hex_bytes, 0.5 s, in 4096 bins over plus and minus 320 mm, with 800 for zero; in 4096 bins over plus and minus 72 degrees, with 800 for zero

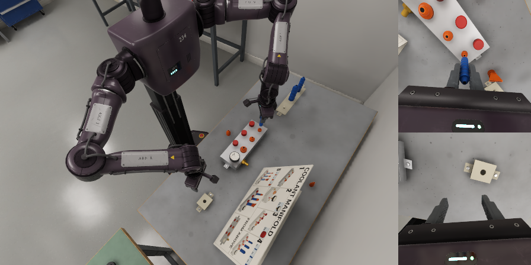R -107 876 276, 0 100 0, -38 0 -92, 68. L 206 838 562, 1 100 0, -5 0 100, 17. Base. Camera 1848, -10 85 51, 99 12 0

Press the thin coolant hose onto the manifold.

80080080080080080062A7F67FB8D880080E800EE7800800800
